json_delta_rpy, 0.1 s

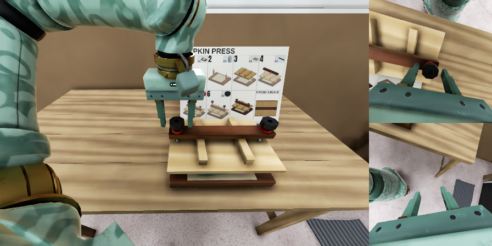R 363 -341 148, 34 25 -91, 87 -45 20, 50. L 416 196 156, -2 1 -100, -59 81 2, 56. Base. Head 34 41. Camera 234 48 356, 62 43 -66, 57 -82 0

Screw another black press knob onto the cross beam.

{"left": {"position": {"x": 0.3, "y": -0.1, "z": 0.2}, "rotation": {"roll": 0.1, "pitch": -0.3, "yaw": 12.7}}}
